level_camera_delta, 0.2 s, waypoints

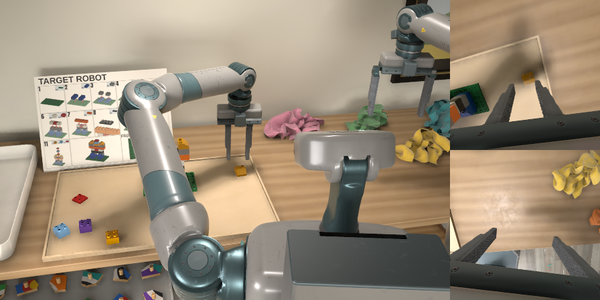R 483 599 1204, 0 100 0, 100 0 -5, 128. L 46 780 1256, -1 100 0, 100 1 6, 46. Base. Camera 859, 0 52 86, 100 -1 0

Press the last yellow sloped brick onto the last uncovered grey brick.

R500500500 L512525503500478499500 B500500500
